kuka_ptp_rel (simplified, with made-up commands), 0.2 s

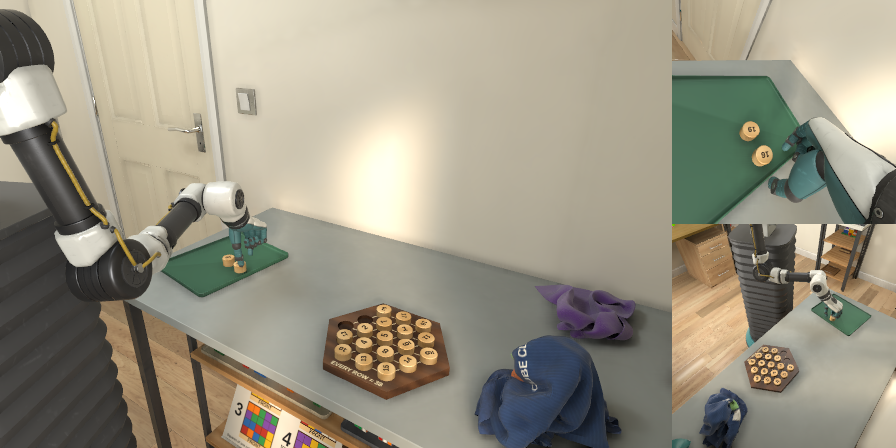R joints 1 10 97 9 -61 3, 455 -291 833, 0 0 -100, 100 -2 0, 28, tips 15 17 125, 15 77 126, 6 43 74, -10 40 66, -21 39 60. Torso joints 448. Base. Camera -492 -715 1359, 90 18 -40, 19 -98 -1

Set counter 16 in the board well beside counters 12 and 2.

PTP_REL {A1 0.90, A2 -2.03, A3 -1.15, A4 -1.22, A5 0.17, A6 -1.57}
